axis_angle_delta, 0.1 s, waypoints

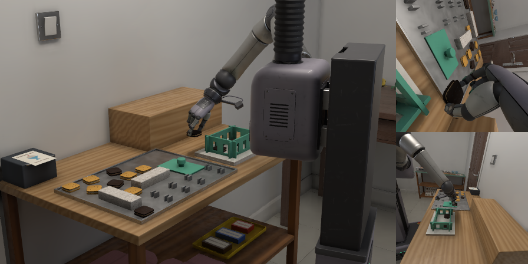R 441 -378 893, 37 -10 -93, 27 96 1, 24, tips 12 15 104, 13 64 105, 5 37 53, -8 35 48. Base. Camera -227 1186 1421, 37 -88 -30, -92 -38 -1

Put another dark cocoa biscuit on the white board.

position: -6.3 -6.9 1.1; rotation: -0.33 0.08 -0.94 1.2; gripper: 0.8; thumb: 0.2 1.2 -0.2; index: 0.1 -1.2 -0.2; middle: 0.0 0.0 -0.1; ring: 0.0 0.1 -0.1
base: 0.0 0.0 0.0
